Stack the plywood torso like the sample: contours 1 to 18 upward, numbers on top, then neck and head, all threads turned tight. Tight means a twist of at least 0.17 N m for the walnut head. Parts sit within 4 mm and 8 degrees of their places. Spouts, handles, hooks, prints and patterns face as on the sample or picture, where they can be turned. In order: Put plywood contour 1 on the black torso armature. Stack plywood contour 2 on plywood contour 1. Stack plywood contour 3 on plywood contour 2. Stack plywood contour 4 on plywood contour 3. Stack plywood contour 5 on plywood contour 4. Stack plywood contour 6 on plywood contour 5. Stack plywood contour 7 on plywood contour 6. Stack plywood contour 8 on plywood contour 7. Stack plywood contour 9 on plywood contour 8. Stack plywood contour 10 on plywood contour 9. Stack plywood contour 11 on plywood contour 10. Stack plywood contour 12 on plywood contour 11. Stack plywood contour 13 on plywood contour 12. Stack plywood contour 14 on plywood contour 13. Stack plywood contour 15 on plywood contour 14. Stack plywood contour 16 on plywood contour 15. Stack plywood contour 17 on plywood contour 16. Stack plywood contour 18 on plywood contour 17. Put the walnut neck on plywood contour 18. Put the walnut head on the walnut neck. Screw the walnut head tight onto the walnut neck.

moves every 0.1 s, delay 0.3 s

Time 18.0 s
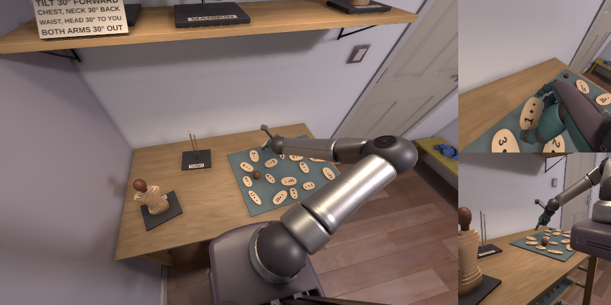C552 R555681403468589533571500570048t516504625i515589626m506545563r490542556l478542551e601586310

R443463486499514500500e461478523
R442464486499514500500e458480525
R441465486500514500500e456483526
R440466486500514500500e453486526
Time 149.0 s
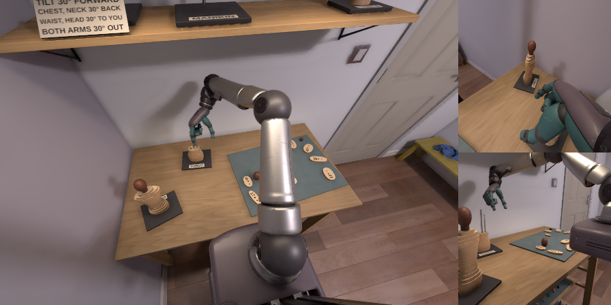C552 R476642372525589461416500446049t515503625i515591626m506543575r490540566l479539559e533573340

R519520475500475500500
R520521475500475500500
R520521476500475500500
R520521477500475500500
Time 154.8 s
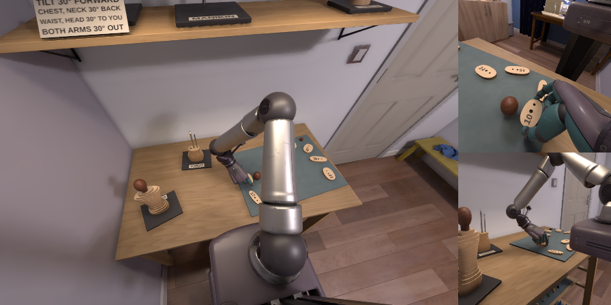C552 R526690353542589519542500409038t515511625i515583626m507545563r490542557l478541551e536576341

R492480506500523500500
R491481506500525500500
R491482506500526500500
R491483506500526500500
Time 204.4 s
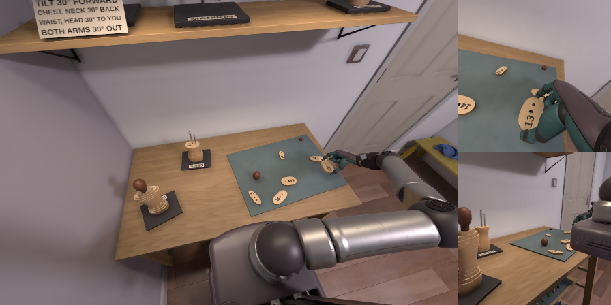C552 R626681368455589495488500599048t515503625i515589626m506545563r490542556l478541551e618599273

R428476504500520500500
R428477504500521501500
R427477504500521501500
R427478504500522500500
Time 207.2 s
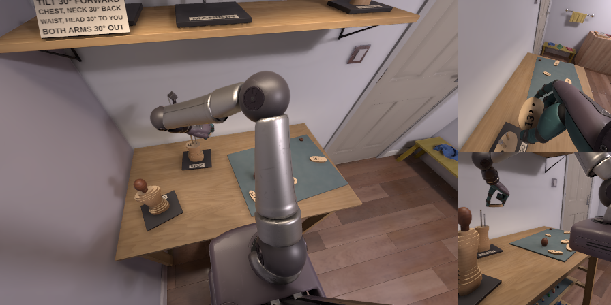C552 R470638384494590544599500514048t515503625i515589626m506545563r490542556l478541551e517555322

hold
hold
hold
hold
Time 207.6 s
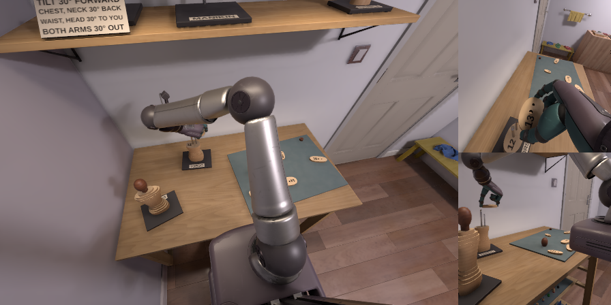C552 R466638385494590544599500513048t515503625i515589626m506545563r490542556l478541551e515557323

R502499499
R503499499
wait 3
R497499502
R492499505501500500500
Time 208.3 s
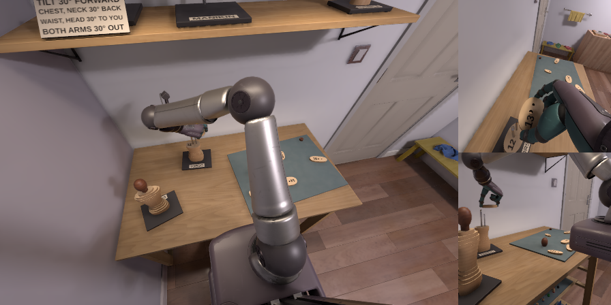C552 R466638385494589544599500513048t515503625i515589626m506545563r490542556l478541551e515556323

R485500508
R481502510501501500500
R481503510
R483503509
R488504506500500501500
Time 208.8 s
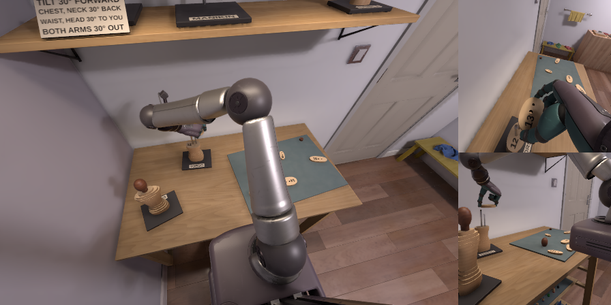C552 R464638386494589545599500513048t515503625i515589626m506545563r490542556l478541551e513558324

R493505503
R497506501500500502500
R500506501500500503500
R502508500500500504500
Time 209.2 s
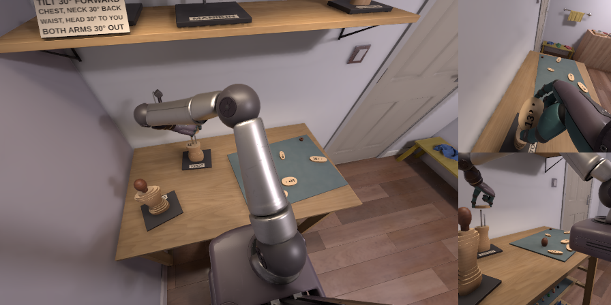C552 R458640390494589545599500512048t515503625i515589626m506545563r490542556l478541551e508563327

R503509499500500504500
R503509499500500503500
R502509499
R501510499500500499500
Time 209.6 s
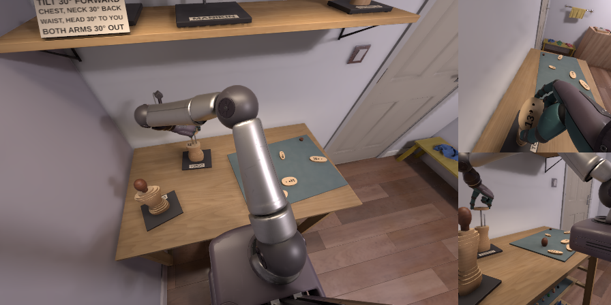C552 R457642390492589545599503512048t515503625i515589626m506545563r490542556l478541551e508563327

R500510499500500496500
R500512499500500495500
R500515499
R500525499
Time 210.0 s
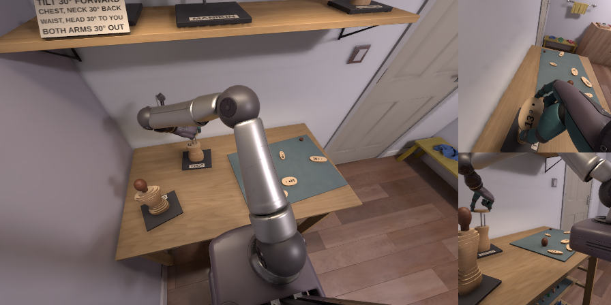C552 R457645390490589545599505512048t515503625i515588626m506545563r490542556l478541551e509564328

R501534500t499517500i501485500r500501499
R501538499
R501536499t500513500i501489500r500501500
R501526499t501504500i500496500r500499500
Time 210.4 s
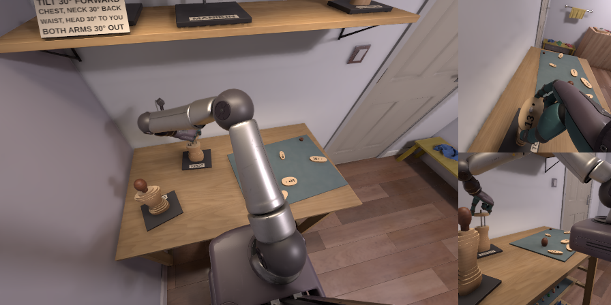C552 R457650390494589545599501512048t515503625i515589626m506545563r490542556l478541551e506567330

R501515499t501499500i500501500
Rt501497500i500503500
R501502499t501495500i500505500
Rt501487498i500513498m500499505r500498503l500500503
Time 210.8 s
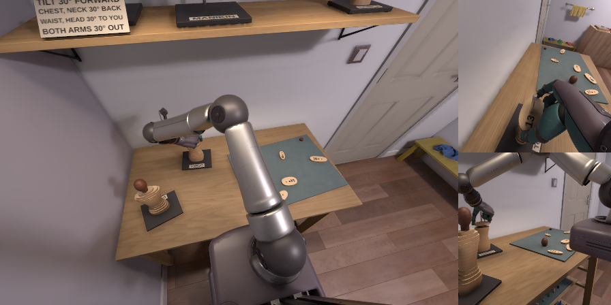C552 R457662390494589545599501512049t514503625i515590626m506545563r490542556l478541551e503573333

Rt500490499m500499506r500499506l500499503
Rm500501507r500499505l501498506
Ri500502500m500500506
Rm500500505r500501504l500500503
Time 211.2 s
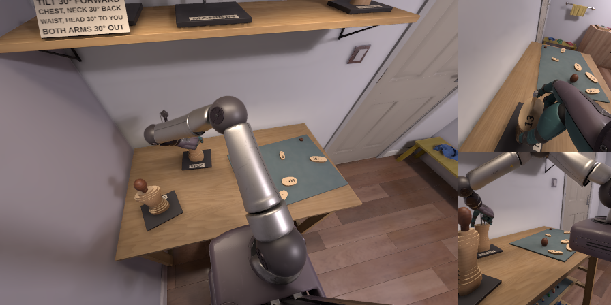C552 R457664390494589545599501512063t516494624i515599625m506544565r490541558l478541552e503574333

Rm500499504l500500502
Rl500500502
R502498498r500500502
R503495491
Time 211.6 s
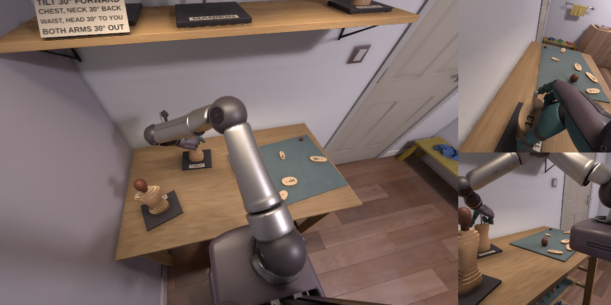C552 R457664390494589545599501512069t515490624i515604624m506544572r490540562l479539557e503574333

R505490482501501500500r500499501
R511483467501505500500
R519479455500510500500
R530479450500515500500
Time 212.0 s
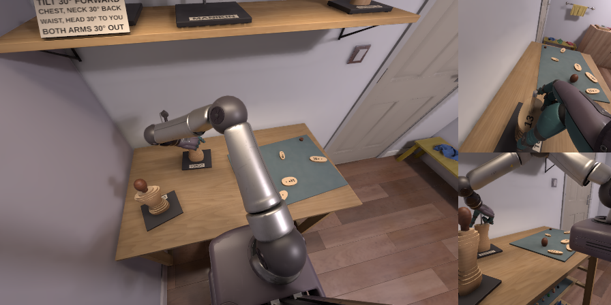C552 R457663389494589545599501512069t515490624i515604624m506544574r490541566l479539559e503573333

R540483451500518500500t500508501i500495501
R550490457500521499500t500514501i500488501
R557496463499523499500i500487500
R561502471499524499500t500510500i500489500
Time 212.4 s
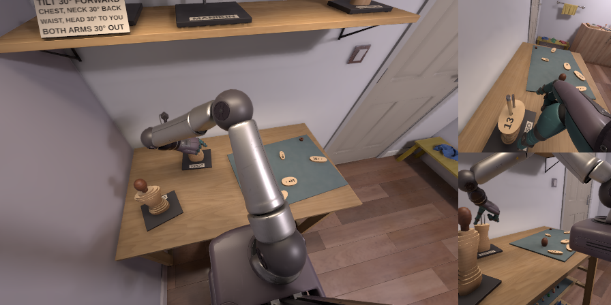C552 R462658378497589546600501504069t515490624i515604624m506544574r490540566l479539559e506566329

R562506477499524500500t500503500i500499500
R563509482500525500500t500506500i500494501m500500499r500500499
R562511486500525500500t500503500i500496500m500500501r500500501
R561512489500525500500i500497500r500500501e528498504
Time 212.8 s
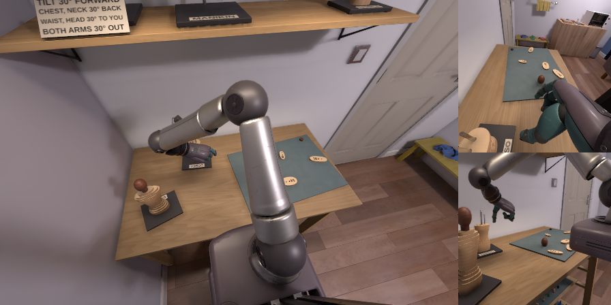C552 R481656365510589545598500478046t515505625i515588625m506544574r490540566l479539559e516558325

R559513491500525500500t500502499i500498499m500500501
R559513492499525500500t500503500i500497500m500500499r500500499
R559514493499524500500t500510499i500489499m500500497r500500497l500500498
R559514493500524500500t500503500i500497500m500500499r500500499l500499500
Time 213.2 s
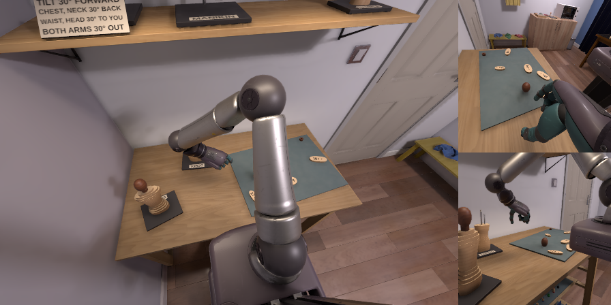C552 R500660360521589540588501452041t515508625i515585626m506543575r490540567l479539559e525556326

R559515493500524500500t500498500i500502500m500500501r500500501l500500501
R560515494500525500500
R561516494500525500500r500500501
R563517494500524500500
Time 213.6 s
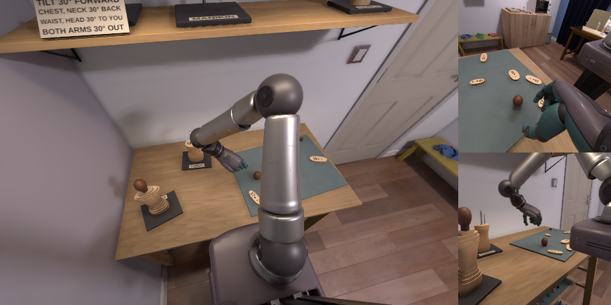C552 R517664358530589534574500433030t515515624i515577625m506544573r490540565l478539558e531556326

R565518493500524500500i500501500
R565520493500523500500
R565521494500522500500
R564524494500520500500
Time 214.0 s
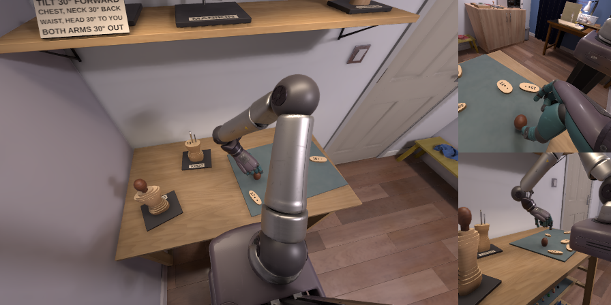C552 R536669356538589525554500416038t515510624i515583625m506544574r490540566l478539560e540557327

R561527495500518500500
R552528495500514500500
R541527497500510500500
R526522498
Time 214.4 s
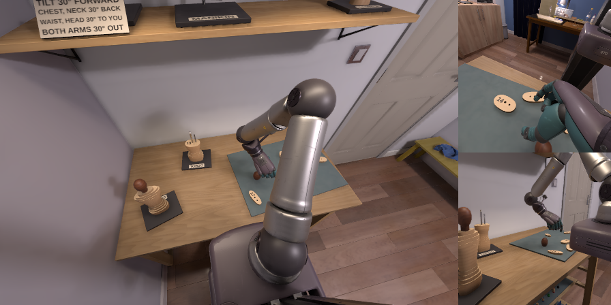C552 R559677354543589513529500404038t515510624i515583625m506544574r490540566l478539560e553562329

R515515499
R507508499
hold
R501501499
